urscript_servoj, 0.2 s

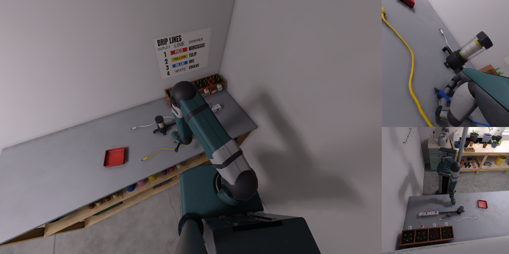R joints -29 61 123 -42 -10, 441 223 858, 7 -8 -99, 80 60 1, 3, tips 18 31 106, 19 55 108, 6 43 67. Torso joints 806. Base. Camera 8 166 1742, 52 -6 -85, -10 -99 0
servoj([-0.5077, 1.0606, 2.1530, -0.7318, -0.1660])
rq_move(248)
set_thumb([0.018, 0.031, 0.106])
set_index([0.019, 0.055, 0.108])
set_middle([0.006, 0.043, 0.067])
set_torso([0.806])
set_base([0.000, 0.000, 0.0000])

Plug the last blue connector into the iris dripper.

servoj([-0.4936, 1.0650, 2.1544, -0.7377, -0.0016])
rq_move(254)
set_thumb([0.017, 0.033, 0.105])
set_index([0.020, 0.050, 0.106])
set_middle([0.006, 0.043, 0.064])
set_base([0.000, 0.000, -0.0002])
